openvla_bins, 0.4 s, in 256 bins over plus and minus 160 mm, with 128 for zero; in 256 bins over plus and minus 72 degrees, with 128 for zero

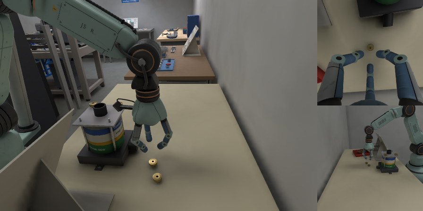R -21 111 521, 4 88 47, 70 -36 62, 35, tips 0 -26 146, 22 12 146, -22 13 146. Base. Camera 431, -5 -88 -47

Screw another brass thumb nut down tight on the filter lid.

130 158 144 127 100 113 63 128 128 128 128 128 128 128 128 128 128 128 128
